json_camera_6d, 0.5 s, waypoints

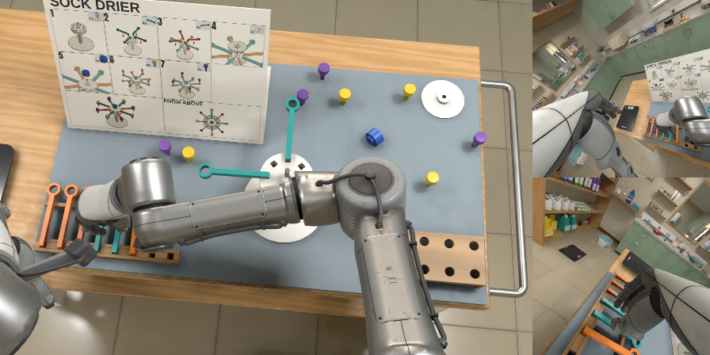R -291 93 1107, 1 37 93, -100 -7 3, 18, tips 16 33 134, 25 67 136, 7 68 136, -12 68 132. L -286 91 693, 0 35 94, 64 72 -27, 104, tips 9 10 133, 25 -112 135, 6 -113 135, -11 -113 131. Base. Camera 1165, 1 -35 -94
{"right": {"position": [-0.291, 0.093, 1.107], "rotation": [-0.075, 0.928, -0.364, -0.997, -0.068, 0.033], "gripper": 0.018, "thumb": [0.016, 0.033, 0.134], "index": [0.025, 0.067, 0.136], "middle": [0.007, 0.068, 0.136], "ring": [-0.012, 0.068, 0.132]}, "left": {"position": [-0.286, 0.091, 0.693], "rotation": [0.767, -0.599, 0.230, 0.642, 0.719, -0.268], "gripper": 0.104, "thumb": [0.009, 0.010, 0.133], "index": [0.025, -0.112, 0.135], "middle": [0.006, -0.113, 0.135], "ring": [-0.011, -0.113, 0.131]}, "base": [0.000, 0.000, 0.000]}

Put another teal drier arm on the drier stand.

{"right": {"position": [-0.292, 0.109, 1.154], "rotation": [-0.096, 0.933, -0.347, -0.995, -0.091, 0.030], "gripper": 0.018, "thumb": [0.016, 0.033, 0.135], "index": [0.025, 0.067, 0.136], "middle": [0.007, 0.067, 0.135], "ring": [-0.012, 0.068, 0.132]}, "left": {"position": [-0.285, 0.091, 0.693], "rotation": [0.767, -0.599, 0.229, 0.642, 0.719, -0.266], "gripper": 0.104, "thumb": [0.009, 0.010, 0.133], "index": [0.025, -0.112, 0.135], "middle": [0.006, -0.113, 0.135], "ring": [-0.011, -0.113, 0.131]}, "base": [0.000, 0.000, 0.000]}
